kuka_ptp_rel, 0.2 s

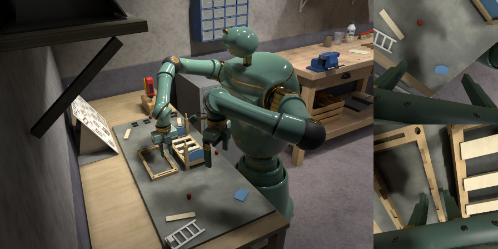R joints 125 1 -128 79 -77 71 132, 550 -7 46, 0 0 -100, -100 -1 0, 30. L joints 118 64 -83 113 -125 132 -57, 462 309 199, 0 0 -100, -87 -49 0, 108. Torso joints 210. Base. Camera 852 991 763, -33 -81 -48, -91 41 -7

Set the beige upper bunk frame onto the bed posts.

R: PTP_REL {A1 -1.36, A2 -0.28, A3 -0.54, A4 -0.29, A5 -0.50, A6 -1.25, A7 1.02}
L: PTP_REL {A1 0.02, A2 0.03, A3 0.01, A4 0.05, A5 0.01, A6 0.01, A7 0.02}
